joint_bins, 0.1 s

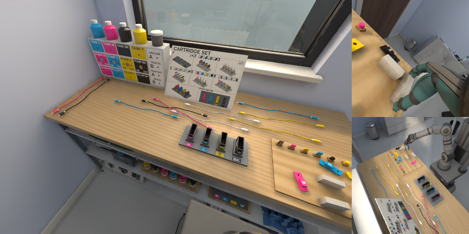R joints 96 19 51 105 -57 48 78, 301 -405 43, 0 0 -100, -6 -100 0, 74, tips 13 -4 105, 20 83 105, 6 83 105. Torso joints 379. Base. Camera 15 187 552, 65 25 -72, 36 -93 0

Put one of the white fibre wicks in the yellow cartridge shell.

128 128 128 128 128 128 128 233 128 128 128 128 128 128 128 128 128 128 128 128 128
